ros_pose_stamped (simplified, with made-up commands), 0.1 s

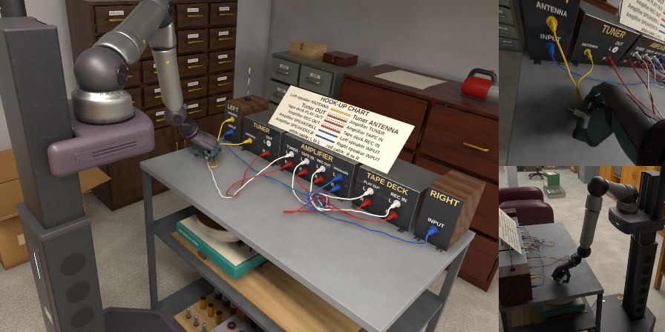R 529 185 5, 15 21 -97, 81 -59 0, 12, tips 17 28 106, 17 66 108, 7 44 74, -10 40 66, -21 39 59. Base. Camera -349 -902 697, 64 62 -46, 72 -69 6
pose: {position: {x: 0.5294, y: 0.1852, z: 0.0051}, orientation: {x: -0.883, y: -0.450, z: -0.117, w: 0.060}}
gripper: {position: 0.0119}
thumb: {thumb_x: 0.0168, thumb_y: 0.0278, thumb_z: 0.1059}
index: {index_x: 0.0174, index_y: 0.0658, index_z: 0.1076}
middle: {middle_x: 0.0066, middle_y: 0.0436, middle_z: 0.0740}
ring: {ring_x: -0.0095, ring_y: 0.0405, ring_z: 0.0655}
little: {little_x: -0.0214, little_y: 0.0394, little_z: 0.0593}
base: {forward: 0.0000, left: 0.0000, turn_left: 0.000}

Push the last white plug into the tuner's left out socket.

pose: {position: {x: 0.5290, y: 0.1850, z: -0.0057}, orientation: {x: -0.883, y: -0.450, z: -0.118, w: 0.060}}
thumb: {thumb_x: 0.0168, thumb_y: 0.0279, thumb_z: 0.1058}
index: {index_x: 0.0170, index_y: 0.0655, index_z: 0.1076}
middle: {middle_x: 0.0066, middle_y: 0.0437, middle_z: 0.0742}
ring: {ring_x: -0.0095, ring_y: 0.0405, ring_z: 0.0656}
little: {little_x: -0.0211, little_y: 0.0395, little_z: 0.0587}
